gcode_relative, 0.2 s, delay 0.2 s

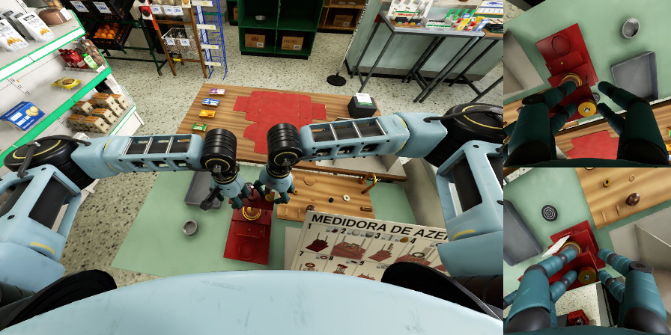R 344 -71 252, 0 0 -100, -53 -85 0, 30, tips 18 -23 131, 19 23 131, -19 24 131, -19 -23 131. L 331 57 253, 0 0 -100, 53 85 0, 29, tips 19 23 131, 19 -23 131, -19 -23 131, -19 23 131. Base. Camera 124 -2 730, 55 -1 -84, -2 -100 0

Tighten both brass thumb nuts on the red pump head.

T1 G91 G1 X-5.4 Y-4.3 Z-0.5 A0.0 B0.0 C-21.6 S0.0
T1 M100 (thumb) 0.0 8.8 -5.1
T1 M100 (index) 0.0 -14.0 -7.5
T1 M100 (middle) 0.0 -14.2 -7.7
T1 M100 (ring) 0.0 14.5 -7.8
T2 G91 G1 X5.5 Y4.1 Z0.0 A0.0 B0.0 C-21.6 S0.0
T2 M100 (thumb) 0.0 -7.8 -4.6
T2 M100 (index) 0.0 14.1 -7.5
T2 M100 (middle) 0.0 14.4 -8.1
T2 M100 (ring) 0.0 -14.6 -8.2
